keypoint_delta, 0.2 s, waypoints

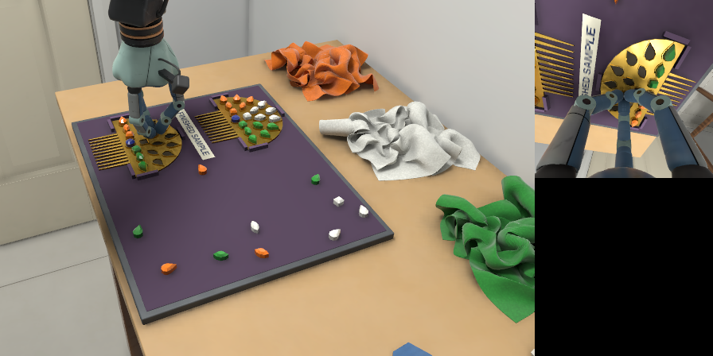R -163 500 731, 0 100 0, -98 0 -20, 3, tips 0 -10 146, 8 5 146, -8 5 147. Base. Camera 1335, 2 63 77, 100 -3 0

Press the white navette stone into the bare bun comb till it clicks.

R500510500504500501496500499t500500500i500500500m500500500
